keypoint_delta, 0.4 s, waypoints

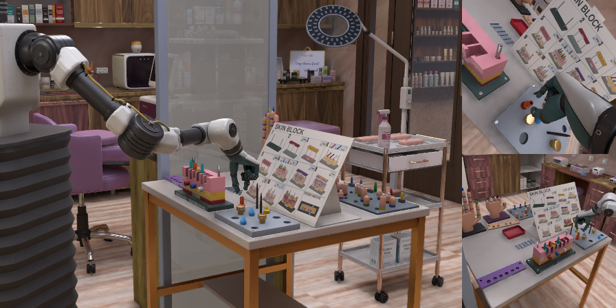R 34 491 1976, 0 100 0, 67 1 74, 13, tips 15 27 124, 15 66 125, 6 44 74, -10 41 66, -22 39 60. Base. Camera 588, 0 19 98, 100 0 0

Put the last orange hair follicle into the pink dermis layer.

R501515500504499505498499498t500502500i500498500m500500500r500500499l500500500 B500500500
